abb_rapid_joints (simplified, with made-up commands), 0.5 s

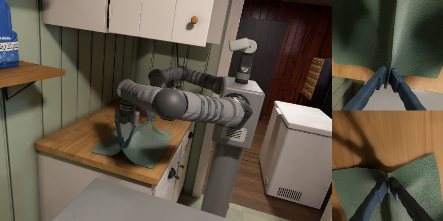R joints 93 32 -91 110 -122 108 135, 469 -91 75, 1 1 -100, -100 4 -1, 4. L joints 112 56 -115 112 -110 95 -68, 481 284 75, 1 -1 -100, -100 4 -1, 4. Camera 140 1185 579, 18 -93 -32, -96 -23 14
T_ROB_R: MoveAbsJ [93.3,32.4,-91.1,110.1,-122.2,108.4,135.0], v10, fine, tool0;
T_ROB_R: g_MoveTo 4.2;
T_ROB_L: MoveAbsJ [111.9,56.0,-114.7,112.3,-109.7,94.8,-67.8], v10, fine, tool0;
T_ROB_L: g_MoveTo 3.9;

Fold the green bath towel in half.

T_ROB_R: MoveAbsJ [93.9,32.3,-90.8,110.0,-121.7,109.0,134.6], v20, fine, tool0;
T_ROB_R: g_MoveTo 0.0;
T_ROB_L: MoveAbsJ [112.5,55.8,-114.6,112.1,-109.3,95.6,-68.3], v20, fine, tool0;
T_ROB_L: g_MoveTo 0.0;
